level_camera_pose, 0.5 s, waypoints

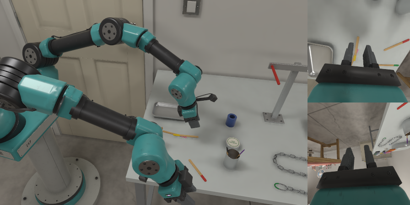R 97 637 335, 57 81 -12, 22 -1 98, 30. L 173 711 701, 36 93 -4, -12 0 -99, 29. Camera 807, 0 65 76, 100 0 0
R524659334557581488522499598030 L543678425536593496488500401029

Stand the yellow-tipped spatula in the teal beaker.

L549691425536593496488500401022
